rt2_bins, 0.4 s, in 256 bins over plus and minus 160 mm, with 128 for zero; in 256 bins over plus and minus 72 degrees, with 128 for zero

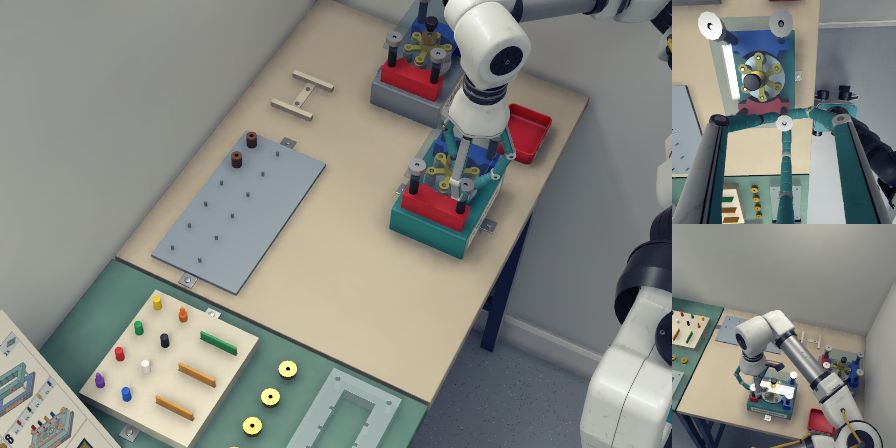R 393 -242 141, 0 0 -100, -88 47 1, 18, tips 0 -15 197, 15 4 198, -11 12 198. Base. Camera 48 793 1439, 29 -53 -80, -85 -52 4

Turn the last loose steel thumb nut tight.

0 128 127 128 128 128 117 181 128 128 128 126 130 128 127 126 127 128 128 128
